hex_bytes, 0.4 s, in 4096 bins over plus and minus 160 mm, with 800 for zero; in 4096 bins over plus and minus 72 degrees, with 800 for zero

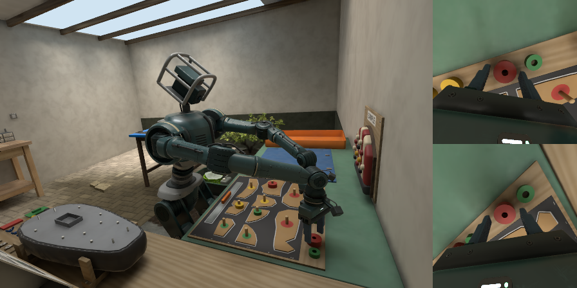R 283 517 644, 0 100 -1, -82 0 -57, 62. L 364 525 819, 12 98 -17, -82 0 -57, 62. Base. Camera 559, -3 25 97, 100 10 0

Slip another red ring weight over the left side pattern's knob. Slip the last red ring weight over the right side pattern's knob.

8017FA8E68008008006F67E7802867800800800708800800800
